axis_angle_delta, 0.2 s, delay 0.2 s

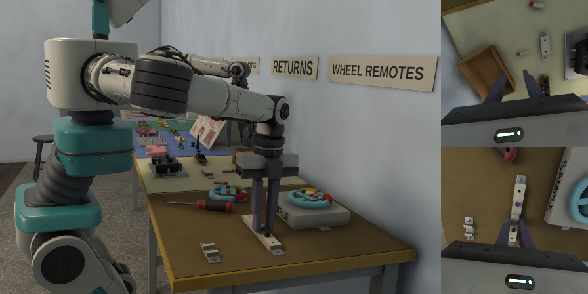R 329 -443 27, 0 0 -100, 98 -19 0, 21. L 548 71 95, 0 0 -100, -96 27 0, 48. Base. Camera -132 -1104 379, 45 86 -22, 89 -46 4

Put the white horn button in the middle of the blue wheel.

right position: 0.0 0.8 2.0; gripper: 0.0
left position: 0.0 0.0 0.0
base: 0.0 0.0 0.0
